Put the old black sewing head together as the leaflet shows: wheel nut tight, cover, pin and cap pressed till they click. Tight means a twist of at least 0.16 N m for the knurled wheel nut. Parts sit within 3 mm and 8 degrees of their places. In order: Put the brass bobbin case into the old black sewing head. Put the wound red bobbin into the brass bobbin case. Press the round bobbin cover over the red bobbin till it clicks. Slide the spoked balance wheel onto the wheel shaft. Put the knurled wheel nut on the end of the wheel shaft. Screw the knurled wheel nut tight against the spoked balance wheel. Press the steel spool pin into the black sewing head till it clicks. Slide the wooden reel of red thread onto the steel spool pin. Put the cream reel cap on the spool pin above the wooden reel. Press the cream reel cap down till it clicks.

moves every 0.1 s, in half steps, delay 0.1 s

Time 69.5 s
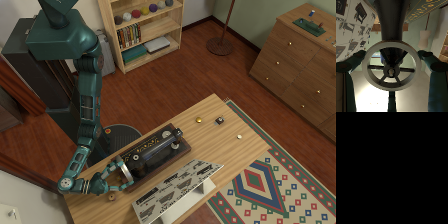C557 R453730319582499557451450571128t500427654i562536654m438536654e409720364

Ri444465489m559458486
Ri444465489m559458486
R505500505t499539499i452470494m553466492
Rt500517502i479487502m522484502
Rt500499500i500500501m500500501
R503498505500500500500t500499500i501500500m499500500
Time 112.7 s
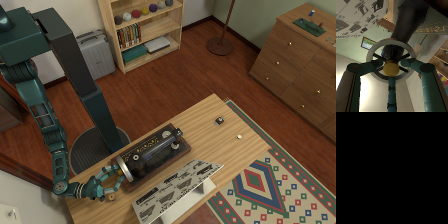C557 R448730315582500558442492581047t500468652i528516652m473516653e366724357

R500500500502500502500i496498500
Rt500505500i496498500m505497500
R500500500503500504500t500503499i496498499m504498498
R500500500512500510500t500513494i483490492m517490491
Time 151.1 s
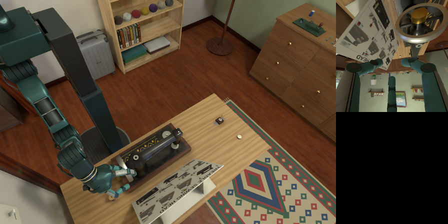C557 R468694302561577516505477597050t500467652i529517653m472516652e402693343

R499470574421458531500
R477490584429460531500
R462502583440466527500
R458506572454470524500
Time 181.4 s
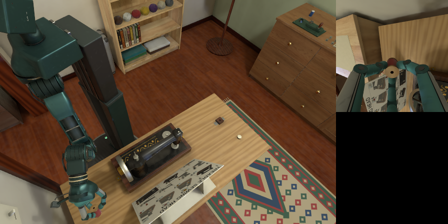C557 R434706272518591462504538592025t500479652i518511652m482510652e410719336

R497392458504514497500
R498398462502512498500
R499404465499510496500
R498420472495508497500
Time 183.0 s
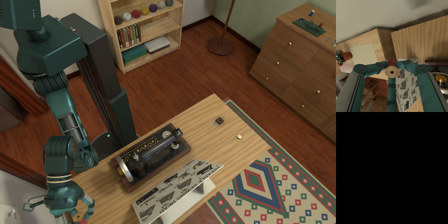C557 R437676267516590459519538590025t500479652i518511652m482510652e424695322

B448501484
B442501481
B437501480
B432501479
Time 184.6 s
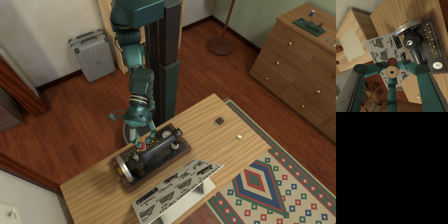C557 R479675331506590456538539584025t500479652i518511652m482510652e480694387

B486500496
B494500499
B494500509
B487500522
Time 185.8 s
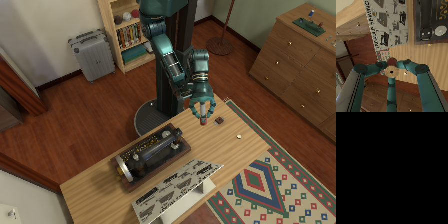C557 R551676364521590461506538592025t500479652i518511652m482510652e531694417

R503500504 B456496575
B458497569
R497510486 B462497559
B469498550
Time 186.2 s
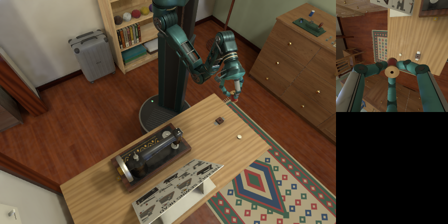C557 R587675395528590466487539591025t500479652i518511652m482510652e553695439

B477498538
B485499524
R498502498 B493499511
R499504494 B502499509
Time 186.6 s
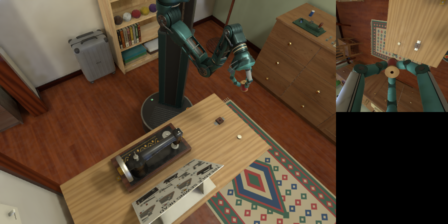C557 R596675408531590468480539590025t500479652i518511652m482511652e560695450

B510499520
R498504488 B518500539
B525500557
R504502499 B530501569
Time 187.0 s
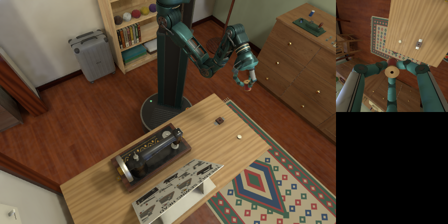C557 R603675408534590471472539588025t500479652i518511652m482510652e564695448

R506504499 B532502575
B533502578
B532502573
B528501565
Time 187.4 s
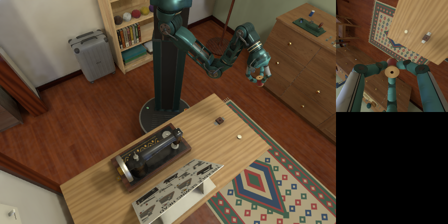C557 R621675416539590479455539581025t500479652i518511652m482510652e574695447

B522501553
R500502500 B515500537
B508500518
R500502500
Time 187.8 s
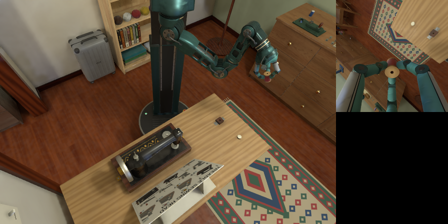C557 R629675422541590483446539575025t500479652i518511652m482510652e579695448

hold
hold
R501504494
hold
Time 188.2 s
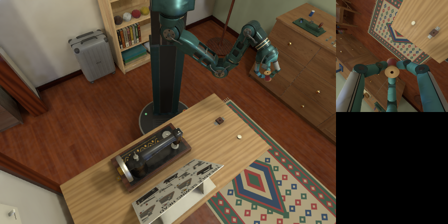C557 R629675422541590483447539575025t500479652i518511652m482510652e579695448

hold
hold
hold
R489504484500504502500
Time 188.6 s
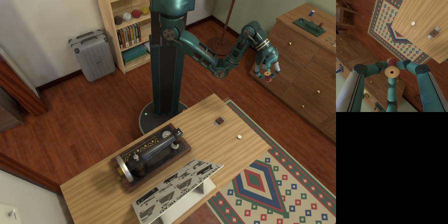C557 R629676422541590483447539575025t500479652i518511652m482510652e579695447

R476506464500508502500
R468508441502514502500
R466508425503518504500
R463508412503522504500
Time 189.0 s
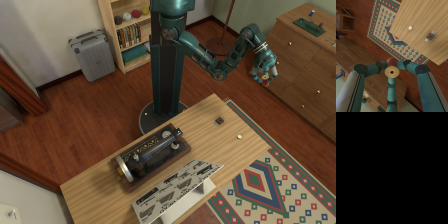C557 R622676412538590481453537580025t500479652i518511652m482510652e576695441

R461508402500524502500
R458510396500524502500
R456510395500524500500
R454510397498524498500
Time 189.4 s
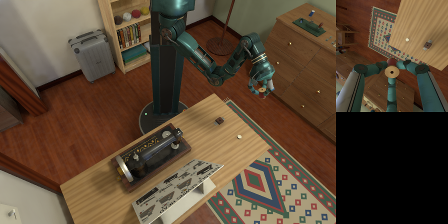C557 R613678391533591476467535588025t500479652i518511652m482510652e571695430

R453510399498524498500
R449510400495524497500
R447510401495522497500
R443512403495522497500
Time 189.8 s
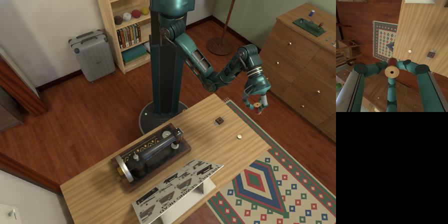C557 R602679371530590468483538591025t500479652i518511652m482510652e563696420

R440512406495524497500
R435512411498524498500
R431510414498522498500
R427510415498522498500
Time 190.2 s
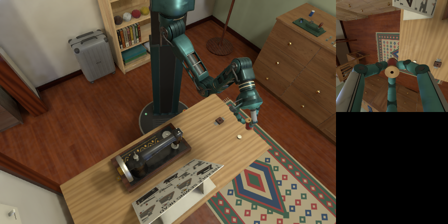C557 R588681352526589462499540592025t500479652i518511652m482510652e554696412

R424512418498522500500
R421510422498522500500
R418510429498522500500
R413512434498522500500
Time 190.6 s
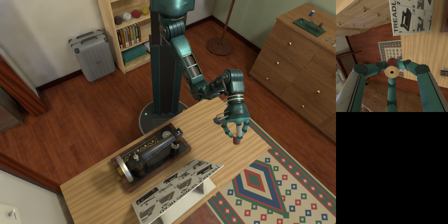C557 R571683336520588458513540591025t500479652i518511652m482510652e545695406

R410512439498520500500
R410512447498520500500
R407512454500522500500
R406510460502522502500t500515493i482489490m518489490
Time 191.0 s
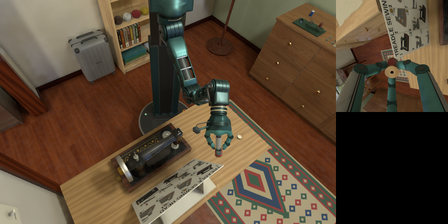C557 R550685324514588455527540587025t500479652i518511652m482510652e536695401

R405508466505522503500
R407508476509520504500
R407506484513520503500
R404506491517522505500
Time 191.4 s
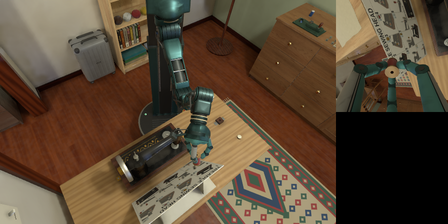C557 R528687318506591459539535585025t500480652i518511652m482511652e527692397

R396508493521522504500
R389510494525522501500
R387512499526522499500
R389512508528522498500
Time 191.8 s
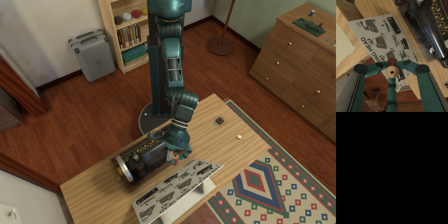C557 R505688318500597475552521582025t500480652i518511652m482511652e516685392

R395508517527520501500
R399506525524520499500
R402506528522520498500
R410506531518518498500
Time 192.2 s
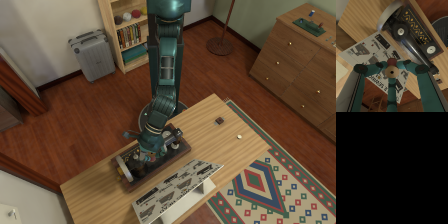C557 R483690323500600493564506576025t500480652i518511652m482511652e503679389

R422506530512516500500
R440506527506514499500
R456504523504510499500
R477502515
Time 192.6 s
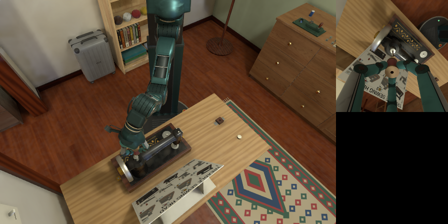C557 R469690329501600499572500570025t500480652i518511652m482511652e495678390

R493502507502502502500
hold
hold
hold
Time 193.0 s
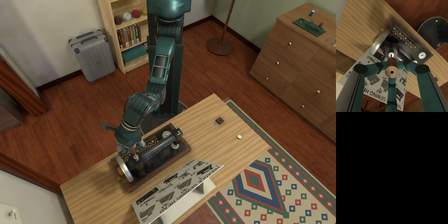C557 R468690330500600500572500569025t500480652i518511652m482511652e494678390

hold
R504502499
R506504499
hold
R504502501
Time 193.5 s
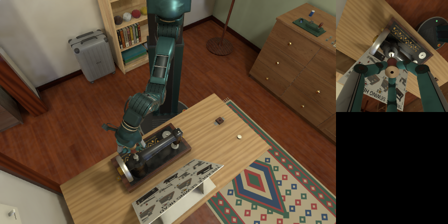C557 R468691330500600500572500569025t500480652i518511652m482511652e495678390

hold
hold
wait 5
R504514497498492500500
R503524495498486500500
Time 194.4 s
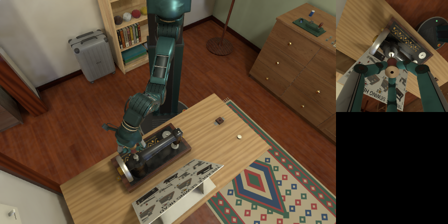C557 R468691330500600500572500569025t500480652i518511652m482511652e494679390

R504528497
R504522499500496500500
R502526500
R502530500
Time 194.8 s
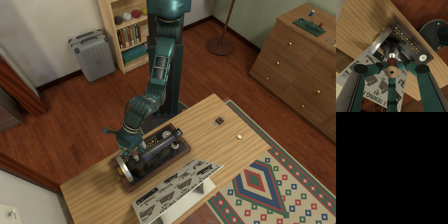C557 R468695329500600499568500574025t500480652i518511652m482511652e494682391

R502536500
R504542501
R504542501
R504536501
